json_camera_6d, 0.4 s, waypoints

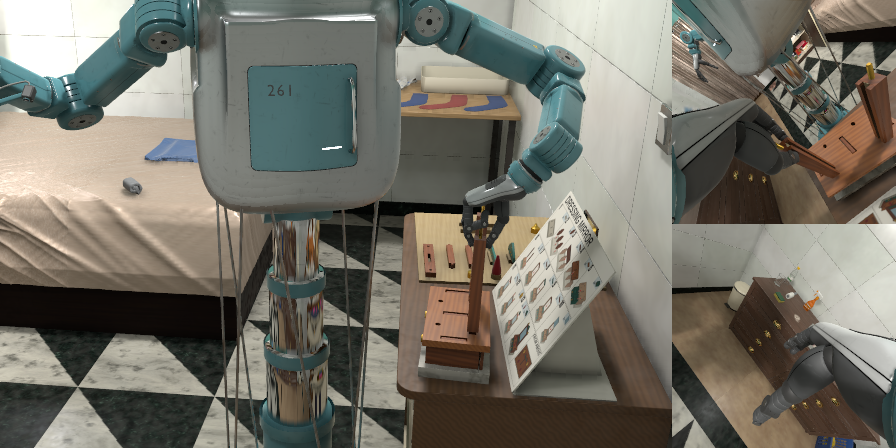R -575 -47 1261, -1 92 38, 19 38 -91, 96, tips 15 -12 123, 21 106 124, 4 106 125. L 267 31 1422, -6 93 37, 98 13 -15, 7, tips 16 -31 124, 15 -61 125, 7 -45 62. Base. Camera 832, 1 -93 -38
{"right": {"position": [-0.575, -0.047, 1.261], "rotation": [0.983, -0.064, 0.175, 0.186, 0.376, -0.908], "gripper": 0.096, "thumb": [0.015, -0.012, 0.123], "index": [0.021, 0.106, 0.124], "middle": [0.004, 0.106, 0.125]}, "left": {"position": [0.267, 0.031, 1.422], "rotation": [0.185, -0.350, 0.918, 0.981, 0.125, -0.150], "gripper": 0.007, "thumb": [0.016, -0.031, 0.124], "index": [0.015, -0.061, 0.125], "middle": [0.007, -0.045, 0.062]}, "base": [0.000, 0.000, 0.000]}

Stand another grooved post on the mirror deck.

{"right": {"position": [-0.574, -0.046, 1.260], "rotation": [0.982, -0.066, 0.178, 0.190, 0.377, -0.907], "gripper": 0.096, "thumb": [0.015, -0.012, 0.123], "index": [0.021, 0.106, 0.124], "middle": [0.004, 0.106, 0.125]}, "left": {"position": [0.269, 0.045, 1.427], "rotation": [0.174, -0.360, 0.917, 0.982, 0.131, -0.136], "gripper": 0.000, "thumb": [0.020, -0.068, 0.107], "index": [0.023, -0.025, 0.106], "middle": [0.007, -0.045, 0.063]}, "base": [0.000, 0.000, 0.000]}
